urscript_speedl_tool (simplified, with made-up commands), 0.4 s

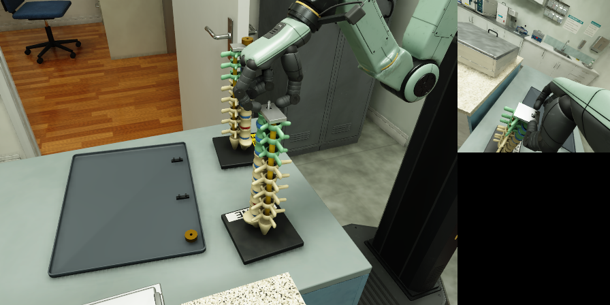R 75 353 599, 2 98 -20, -97 -3 -23, 15, tips 21 32 129, 24 79 131, 8 54 76, -13 52 67. Base. Camera 686, 0 60 80, 100 0 0

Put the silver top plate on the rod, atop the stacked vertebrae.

speedl(in_tool([-0.001, -0.001, 0.002, 0.00, 0.00, 0.00]), a=5)
rq_move(204)
set_thumb([0.000, -0.023, 0.002])
set_index([-0.003, 0.024, 0.002])
set_middle([0.000, -0.001, 0.005])
set_ring([0.000, -0.001, 0.004])
set_base([0.000, 0.000, 0.000])
